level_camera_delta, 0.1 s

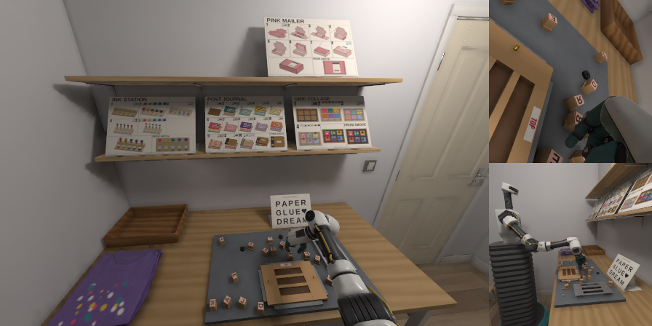R 229 667 559, 4 98 21, -99 0 16, 17, tips 15 24 124, 15 69 125, 6 44 74, -10 40 66, -21 39 60. Base. Camera 757, 0 37 93, 100 0 0

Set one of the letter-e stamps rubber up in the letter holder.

R500500500500500501499t500500500i500500500m500500499l500500499 B500500500
